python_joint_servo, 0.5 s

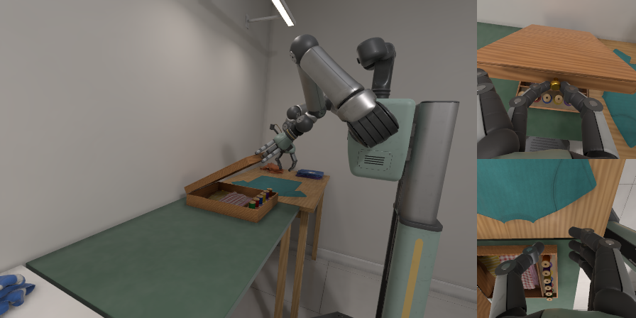R joints 127 49 -129 120 -70 15 -29, 460 -273 185, 0 0 -100, -100 -8 0, 40, tips 0 -29 145, 23 28 147, 0 28 146, -23 28 147. L joints 139 -6 -115 126 -70 -11 -46, 494 -12 278, 72 5 -69, 8 -100 1, 11, tips 0 13 147, 23 -103 129, 0 -16 148, -23 -103 129. Torso joints 730. Base. Camera 101 1031 437, 45 -88 -16, -88 -46 5
right.servo_j([2.217, 0.850, -2.248, 2.100, -1.222, 0.269, -0.499])
right.gripper.move(0.040)
right.move_thumb(0.000, -0.029, 0.145)
right.move_index(0.023, 0.028, 0.147)
right.move_middle(0.000, 0.028, 0.146)
right.move_ring(-0.023, 0.028, 0.147)
left.servo_j([2.419, -0.112, -2.008, 2.208, -1.225, -0.193, -0.806])
left.gripper.move(0.011)
left.move_thumb(0.000, 0.013, 0.147)
left.move_index(0.023, -0.103, 0.129)
left.move_middle(0.000, -0.016, 0.148)
left.move_ring(-0.023, -0.103, 0.129)
torso.move(0.730)
base.move(0.000, 0.000, 0.000)

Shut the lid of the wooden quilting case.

right.servo_j([2.216, 0.848, -2.248, 2.099, -1.222, 0.269, -0.498])
right.move_thumb(0.000, -0.030, 0.145)
right.move_ring(-0.023, 0.027, 0.146)
left.servo_j([2.406, -0.118, -2.011, 2.217, -1.225, -0.199, -0.792])
left.gripper.move(0.000)
left.move_thumb(0.000, -0.002, 0.143)
left.move_index(0.023, -0.105, 0.127)
left.move_middle(0.000, -0.003, 0.144)
